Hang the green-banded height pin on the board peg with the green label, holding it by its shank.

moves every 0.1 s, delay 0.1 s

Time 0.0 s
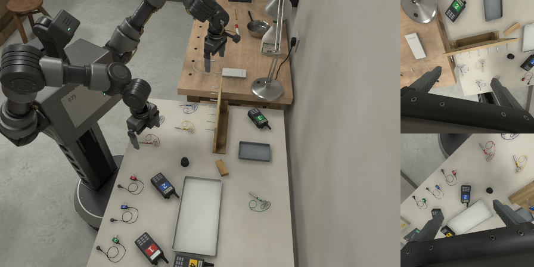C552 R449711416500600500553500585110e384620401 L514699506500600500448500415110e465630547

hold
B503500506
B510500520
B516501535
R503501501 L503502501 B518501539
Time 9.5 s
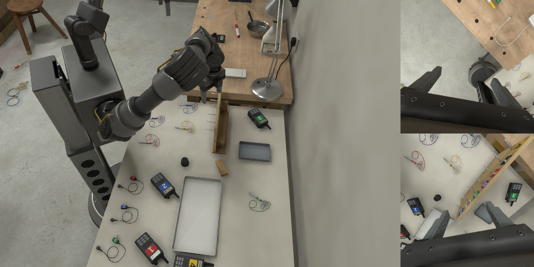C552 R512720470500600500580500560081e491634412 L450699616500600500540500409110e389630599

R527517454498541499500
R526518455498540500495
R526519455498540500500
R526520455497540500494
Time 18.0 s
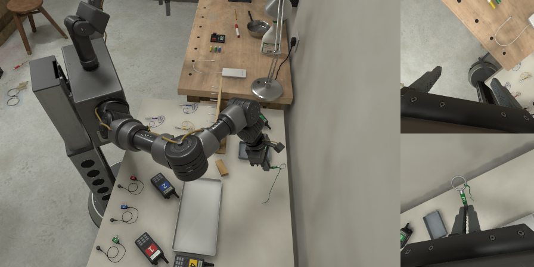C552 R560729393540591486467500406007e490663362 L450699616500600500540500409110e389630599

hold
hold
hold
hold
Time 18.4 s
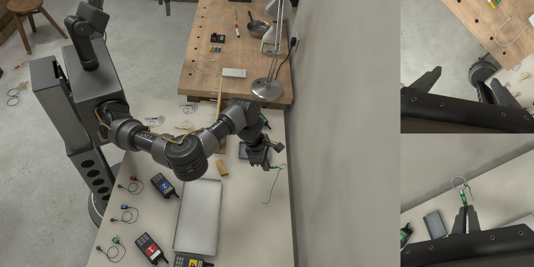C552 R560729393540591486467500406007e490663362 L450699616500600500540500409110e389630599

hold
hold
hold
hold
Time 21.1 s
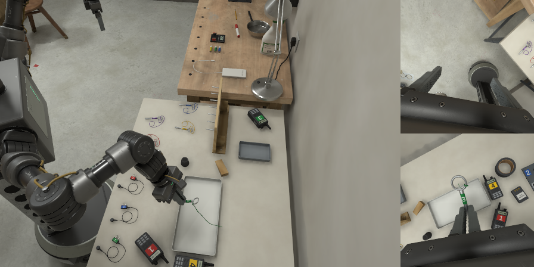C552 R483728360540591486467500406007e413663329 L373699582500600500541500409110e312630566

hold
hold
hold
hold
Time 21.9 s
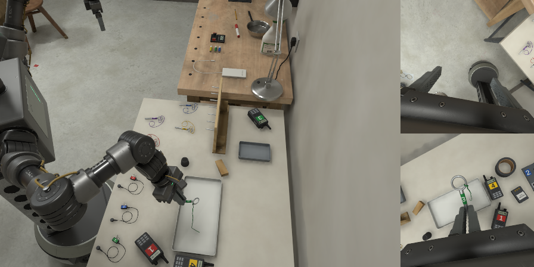C552 R484729360540591486467500406007e413663329 L374699583500600500540500409110e312630566

R494500507500499498500
R489501515499498496500
R487502525498498494500
R488504535498497494500
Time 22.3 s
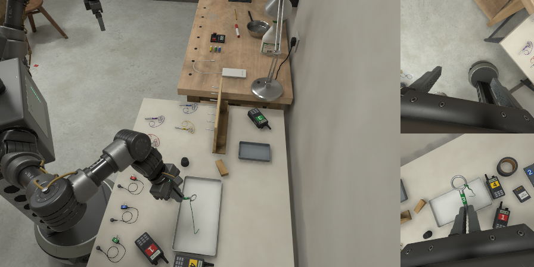C552 R481729365545588485469500405007e413663329 L373699582500600500540500409110e312630566

R489506545497496492500
R490508553497496490500e517485535
R493510556498496490500e520484545
R496511557498495490500e522486555
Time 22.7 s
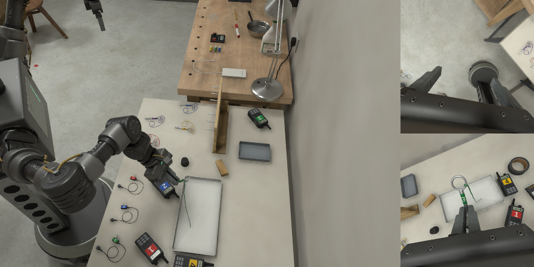C552 R477732386557581485474500404007e420658343 L373699583500600500541500409110e312630566

R498512557498495489500e519482563
R500512557498495489500e517486570
R503512556498495489500e516496572
R505513556498495489500
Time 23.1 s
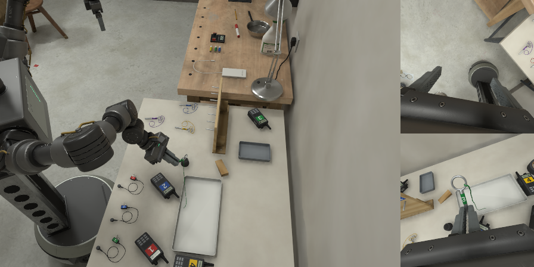C552 R477737409569571486480500402007e428653370 L373699583500600500540500409110e312630566

R507514556498495489500
R508515555498496489500e503508577
R510516555498496489500e498511576
R511515555499495488500e497519568
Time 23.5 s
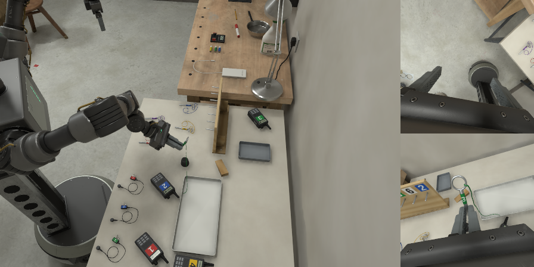C552 R480744432580559489486500401007e430657401 L374699583500600500540500409110e312630566

R513515554499495488500
R515516553499495489500
R517517552499495489500
R518517552499495488500
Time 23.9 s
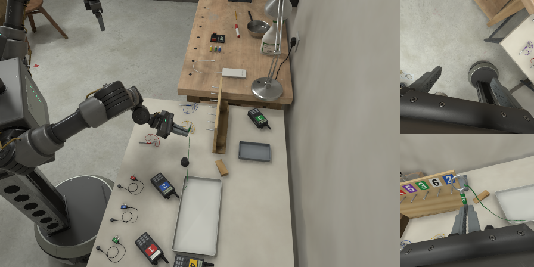C552 R486751455589546494493500400007e428670424 L374699583500600500540500409110e312630566

R518516548499495488500
R518516546500496489500e494542528
R517513539500496491500e499542517
R515511531500497492500e501539508
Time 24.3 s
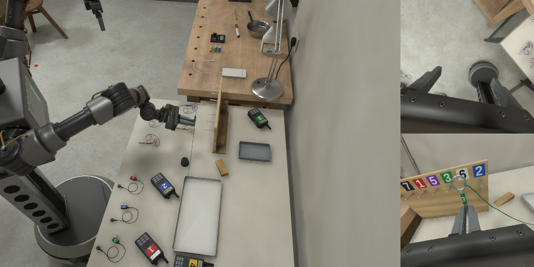C552 R493758474595532499499500400007e426687437 L373699583500600500541500409110e312630566

R513508522500497494500e503530502
R510506514500498496500e502520500
R506502506e502509499
Re502503499
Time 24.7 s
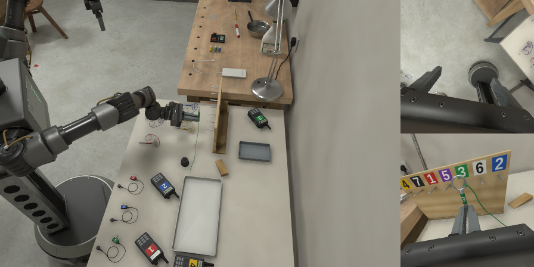C552 R497760482596526502502500400007e426696438 L374699583500600500541500409110e312630566

hold
R501499499
hold
R500500500500500499500
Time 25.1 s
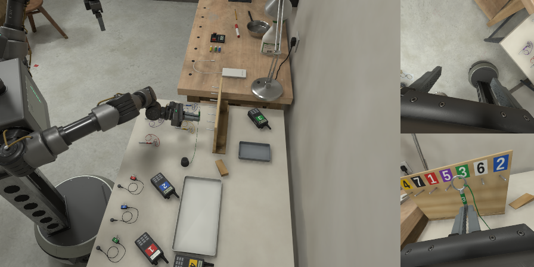C552 R497760481596526502502500400007e426696438 L374699583500600500540500409110e312630565

R500500499
R500500499
hold
hold
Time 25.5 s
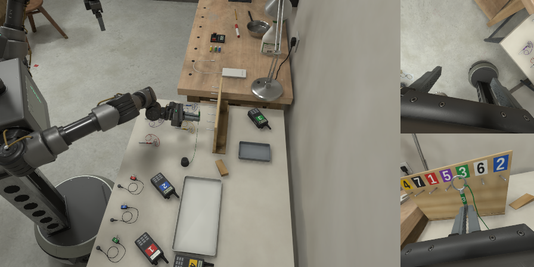C552 R497760481597525502502500400007e426697438 L373699583500600500540500409110e312630565

hold
hold
hold
hold
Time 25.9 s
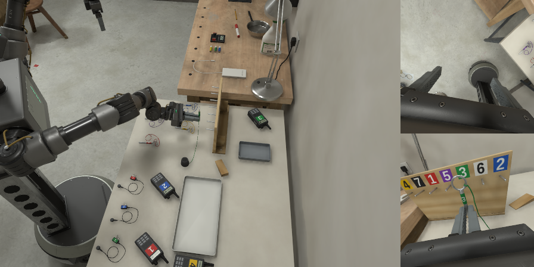C552 R497760481597525502502500400007e426697438 L373699583500600500541500409110e312630565

hold
hold
hold
hold
hold
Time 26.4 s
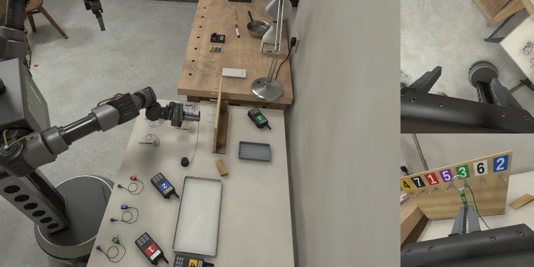C552 R497760481597525502502500400007e426697438 L373699583500600500541500409110e312630565

hold
R503504500
R506510500e503511496
R509514501500499500500e505515492
R512514500e505514492
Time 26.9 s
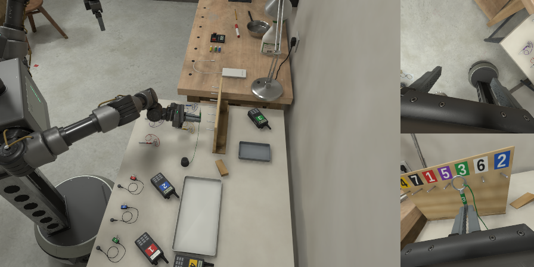C552 R499764481597525502502500400007e427700436 L373699583500600500541500409110e312630566

R513511500e504512492
R513506499e504508493
R514503498e504506492
R515502498e505505492
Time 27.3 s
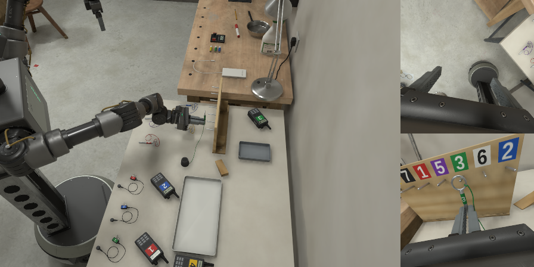C552 R505767481597525502502500400007e429704434 L373699583500600500540500409110e312630566

R516501498e505505492
R515501498e503505494
R513502498e503505495
R511502499e501506496
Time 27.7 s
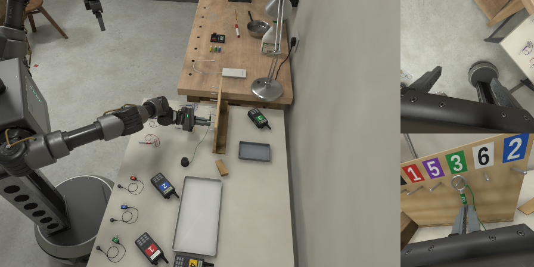C552 R511768480597525502502500400007e430707431 L374699583500600500540500409110e312630566

R508504499e501507496
R504505499e501506497
R501504499e500505498
hold
